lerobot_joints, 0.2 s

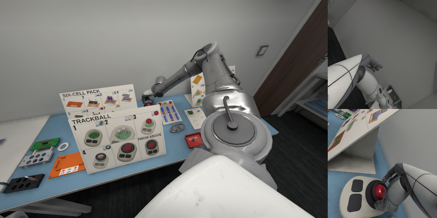R joints 77 76 -114 94 81 -10 20, 671 -453 53, 0 0 -100, 91 41 -1, 35, tips 13 14 134, 18 82 135, 7 48 67, -11 47 60. L joints 47 11 2 141 -67 -108 85, 458 416 512, 90 42 -9, 42 -91 0, 104, tips 9 10 133, 25 -112 135, 6 -113 135, -11 -113 131. Torso joints 735. Base. Head -46 43. Camera 113 -59 638, 50 -52 -69, -72 -70 0
{"right_j1.pos": 77.2, "right_j2.pos": 75.6, "right_j3.pos": -113.7, "right_j4.pos": 93.8, "right_j5.pos": 81.3, "right_j6.pos": -10.0, "right_j7.pos": 19.6, "right_grip.pos": 34, "right_thumb_x.pos": 12.6, "right_thumb_y.pos": 13.9, "right_thumb_z.pos": 133.9, "right_index_x.pos": 17.7, "right_index_y.pos": 82.3, "right_index_z.pos": 135.4, "right_middle_x.pos": 6.7, "right_middle_y.pos": 48.4, "right_middle_z.pos": 67.4, "right_ring_x.pos": -10.7, "right_ring_y.pos": 46.6, "right_ring_z.pos": 60.4, "left_j1.pos": 47.4, "left_j2.pos": 11.0, "left_j3.pos": 1.5, "left_j4.pos": 141.3, "left_j5.pos": -66.6, "left_j6.pos": -108.0, "left_j7.pos": 84.7, "left_grip.pos": 100, "left_thumb_x.pos": 8.8, "left_thumb_y.pos": 9.9, "left_thumb_z.pos": 133.1, "left_index_x.pos": 24.9, "left_index_y.pos": -112.5, "left_index_z.pos": 134.8, "left_middle_x.pos": 6.5, "left_middle_y.pos": -112.5, "left_middle_z.pos": 135.3, "left_ring_x.pos": -11.4, "left_ring_y.pos": -113.2, "left_ring_z.pos": 131.3, "t1.pos": 734.7, "forward.pos": 0.0, "left.pos": 0.0, "turn_left.pos": 0.0, "pan.pos": -45.7, "tilt.pos": 43.4}

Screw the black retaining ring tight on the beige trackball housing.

{"right_j1.pos": 68.5, "right_j2.pos": 77.3, "right_j3.pos": -103.8, "right_j4.pos": 95.4, "right_j5.pos": 58.8, "right_j6.pos": -15.5, "right_j7.pos": 42.8, "right_grip.pos": 19, "right_thumb_x.pos": 15.6, "right_thumb_y.pos": 43.9, "right_thumb_z.pos": 127.9, "right_index_x.pos": 19.9, "right_index_y.pos": 54.3, "right_index_z.pos": 128.4, "right_middle_x.pos": 6.7, "right_middle_y.pos": 48.5, "right_middle_z.pos": 67.3, "right_ring_x.pos": -10.7, "right_ring_y.pos": 46.8, "right_ring_z.pos": 60.4, "left_j1.pos": 47.5, "left_j2.pos": 11.1, "left_j3.pos": 1.6, "left_j4.pos": 141.3, "left_j5.pos": -66.5, "left_j6.pos": -108.0, "left_j7.pos": 84.6, "left_grip.pos": 100, "left_thumb_x.pos": 8.8, "left_thumb_y.pos": 9.9, "left_thumb_z.pos": 133.1, "left_index_x.pos": 24.9, "left_index_y.pos": -112.5, "left_index_z.pos": 134.8, "left_middle_x.pos": 6.5, "left_middle_y.pos": -112.5, "left_middle_z.pos": 135.3, "left_ring_x.pos": -11.4, "left_ring_y.pos": -113.2, "left_ring_z.pos": 131.3, "t1.pos": 734.4, "forward.pos": 0.0, "left.pos": 0.0, "turn_left.pos": 0.0, "pan.pos": -45.6, "tilt.pos": 43.4}
